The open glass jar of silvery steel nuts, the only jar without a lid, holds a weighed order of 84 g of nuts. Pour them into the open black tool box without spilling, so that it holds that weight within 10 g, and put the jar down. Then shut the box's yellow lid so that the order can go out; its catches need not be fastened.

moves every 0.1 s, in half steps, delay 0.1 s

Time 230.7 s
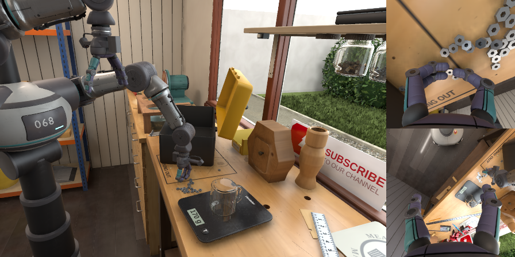C522 R454526377500600500546500589083t500450596i508549597m492549597e405504364 L495616421500600500457500410005t500509583i508493584m492492584e461530431

hold
Li500501500m500501500
hold
hold
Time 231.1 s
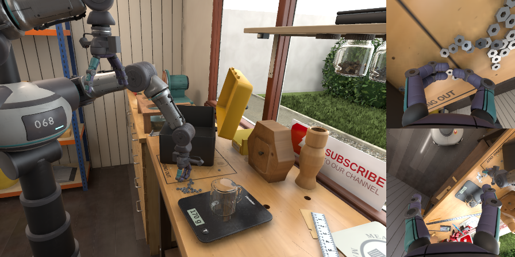C522 R454526377500600500546500589083t500450596i508549597m492549597e405504364 L495616421500600500457500410005t500508583i508493584m492492584e461530431

L500498500t500499500
L500496500
L500492500m500502500
L499488502
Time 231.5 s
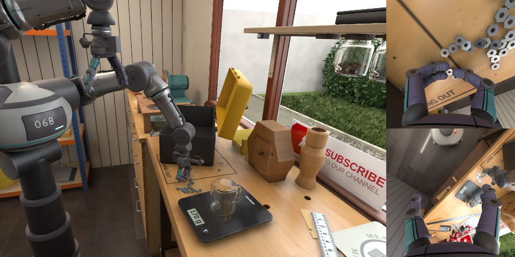C522 R454526377500600500546500589083t500450596i508549597m492549597e405504364 L495615421500600500457500410004t500508583i508493584m492492585e461530431

L499460512t500499501i500500501m500502500
L501422526t500499499i500501500m500501499e484440530
L501402533t500498499m500502499
L502398536t500499500m500502500
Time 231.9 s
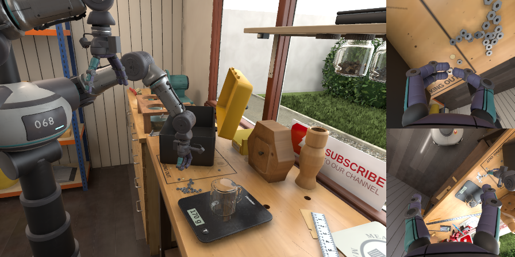C522 R454526377500600500546500589083t500450596i508549597m492549597e405504364 L495603425500600500457500410004t500508584i508493584m492492585e459522434

L502404546i500500501m500502500
L503412558
L504436577
L503472558
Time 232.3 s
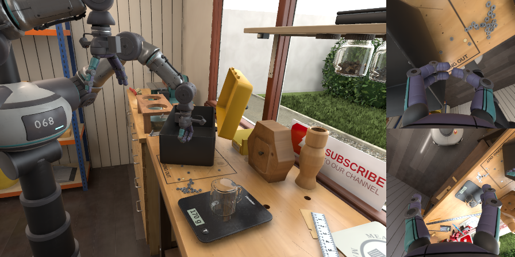C522 R454526377500600500546500589083t500450596i508549597m492549597e405504364 L496583436500600500457500410002t500507584i508494585m492494585e452509443

L501494523
hold
Lm500499500
L497506493500494500500t500504500i500496499m500496500
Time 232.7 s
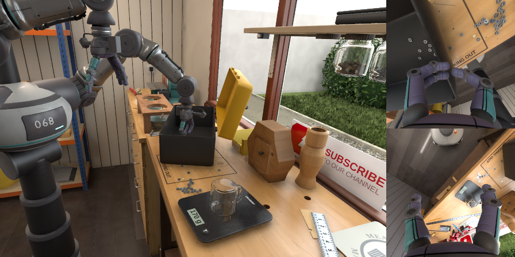C522 R454526377500600500546500589083t500450596i508549597m492549597e405504364 L496581441500600500457500410002t500507584i508494585m492494585e451507448

L496516482500484500500t500506500i500495499m500494500
L494532464500470500500t500505500
L492546445500456500500i500497500m500497500
L489554436500448500500
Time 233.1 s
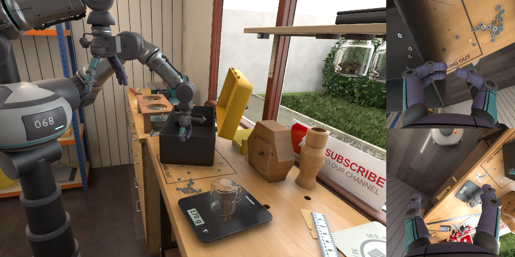C522 R454526377500600500546500589083t500450596i508549597m492549597e405504364 L495587436500600500472500404012t500512584i508489584m492489585e452509444

L488556435500444500500
L488556435500444500500
L490556434501444498500
L489556436501446498500
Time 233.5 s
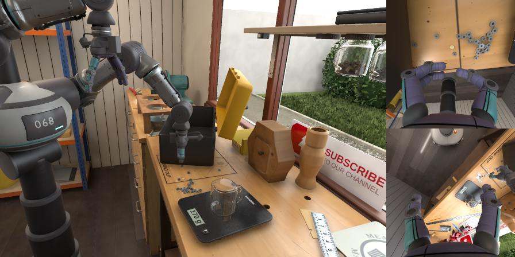C522 R454526377500600500546500589083t500450596i508549597m492549597e405504364 L493599421500600500514500401013t500513584i508488584m492488585e454516430

L489556436500446500500
L491548444498454499500
L493534461498466499500
L496518478500480500500
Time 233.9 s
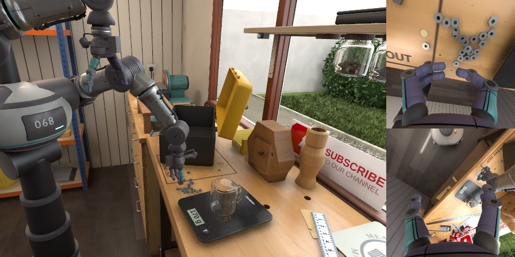C522 R454526377500600500546500589083t500450596i508549597m492549597e405504364 L491610409500600500548500412013t500513584i508488584m492488585e453526418

hold
L498500499
L499500502
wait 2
L500510500
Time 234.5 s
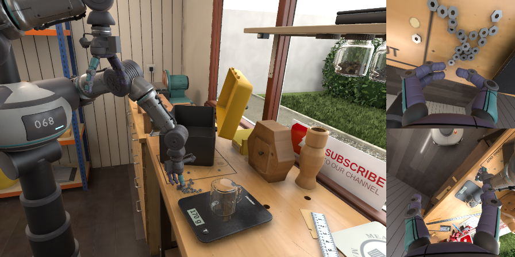C522 R454526377500600500546500589083t500450596i508549597m492549597e405504364 L490612407500600500553500415013t500513584i508488584m492488585e453529415

L500518500
L500516500
L500512500
hold
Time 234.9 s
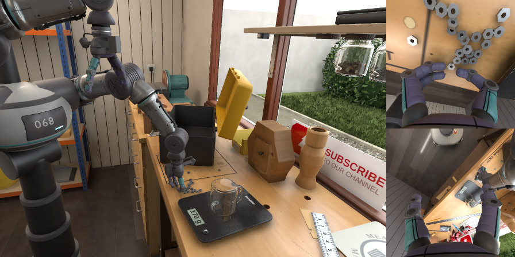C522 R454526377500600500546500589083t500450596i508549597m492549597e405504364 L490615407500600500553500415013t500513584i508488584m492488585e454531415

hold
Lt500498500i500501500m500501500
Lt500495500i500505500m500505500
hold
Lt500499500i500501500m500501500
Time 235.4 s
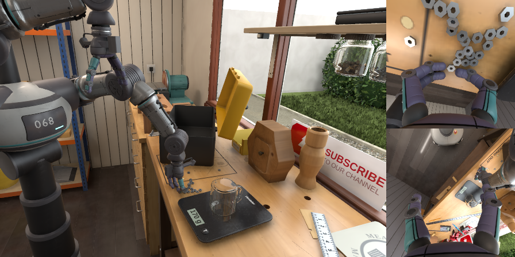C522 R454526377500600500546500589083t500450596i508549597m492549597e405504364 L490616407500600500553500415010t500511584i508489584m492489584e454532415

Lt500499499i500501499m500501499
hold
Lm500501500
Li500501500
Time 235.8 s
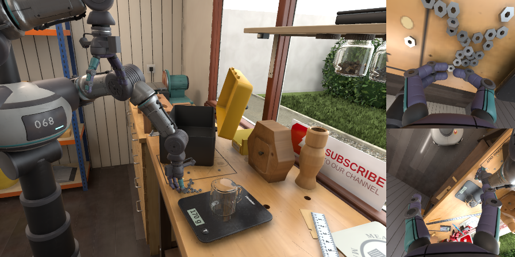C522 R454526377500600500546500589083t500450596i508549597m492549597e405504364 L490616407500600500553500415006t500508583i508491584m492492584e454532415

Lt500500501i500501501m500500501
Li500500501
Lt500499500i500501500m500501500
L500498500t500498499
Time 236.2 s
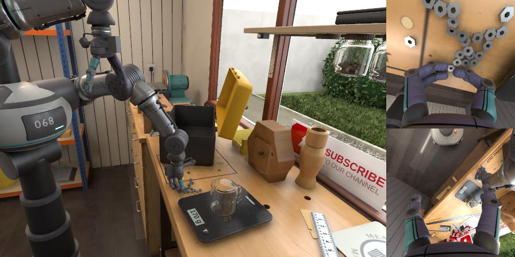C522 R454526377500600500546500589083t500450596i508549597m492549597e405504364 L490616407500600500553500415005t500509584i508492585m492492584e454532415

L500496500
L500492500i500502499
L505486503
L535480520t500501501i500501500
